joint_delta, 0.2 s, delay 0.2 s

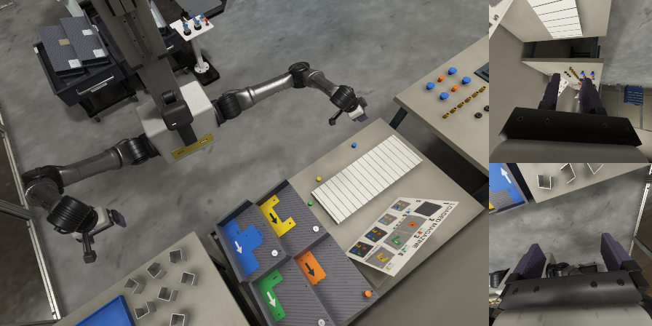R joints 154 50 -119 86 128 -115 35, 420 -360 572, 0 0 -100, 0 -100 0, 94. L joints 134 90 -108 99 54 -101 -113, 405 696 387, 25 60 -76, -94 34 -4, 35. Torso joints 181. Base. Camera 826 -15 1385, -42 15 -89, 48 88 -8

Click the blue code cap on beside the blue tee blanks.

L450494487412568510623500 B500500500
